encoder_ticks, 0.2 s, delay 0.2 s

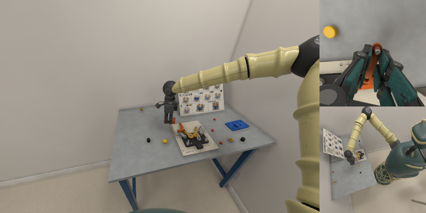R joints 126 26 53 110 117 63 -18, 677 -35 95, 0 1 -100, 99 -11 0, 15. Torso joints 559. Base. Camera 139 3 576, 82 3 -57, 4 -100 0
3487,2344,2648,3294,3381,2769,1848,15,559,0,0,2048

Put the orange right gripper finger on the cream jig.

3544,2401,2552,3295,3411,2753,2116,0,560,0,0,2048
